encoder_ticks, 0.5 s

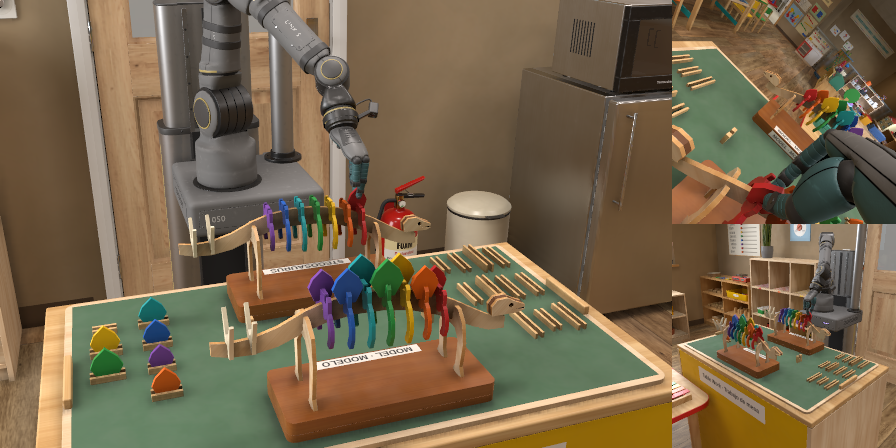R joints -22 -3 12 130 -49 29 76, 412 172 200, 4 2 -100, 100 -6 4, 0, tips 13 32 104, 14 47 105, 5 38 56. Torso joints 498. Base. Camera 1560 -263 653, -87 30 -39, 32 95 0
1798,2009,2184,3529,1494,2375,2916,0,13,32,104,14,47,105,5,38,56,498,0,0,2048

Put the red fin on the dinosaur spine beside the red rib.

1803,1991,2223,3596,1257,2360,3174,0,13,36,102,14,42,104,5,38,56,498,0,0,2048
